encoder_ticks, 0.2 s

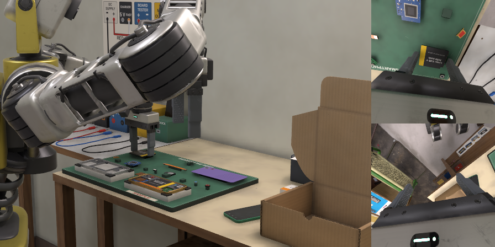R joints 124 55 -89 125 -57 101 -106, 300 -190 288, 0 0 -100, 0 100 0, 110. L joints 97 87 -113 76 95 -74 18, 354 596 35, 1 0 -100, -49 87 0, 70. Torso joints 372. Base. Camera 50 -1222 521, 23 95 -21, 97 -23 0
3457,2673,1032,3473,1396,3200,839,110,3147,3036,760,2909,3124,1210,2248,70,372,0,0,2048

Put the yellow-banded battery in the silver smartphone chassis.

3457,2673,1032,3473,1396,3200,839,110,3145,3034,758,2906,3125,1214,2248,70,372,0,0,2048
